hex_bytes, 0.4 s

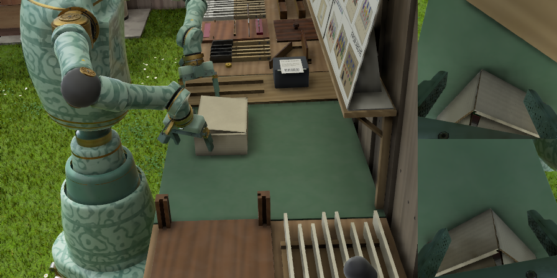R -107 901 1491, 17 91 37, -90 -1 43, 100. L -85 902 1771, 13 91 -39, 95 0 31, 100. Base. Camera 1759, -3 51 86, 100 7 0

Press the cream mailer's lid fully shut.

78D8D5891989903B1517C77772389166B8DC4D017C800800800
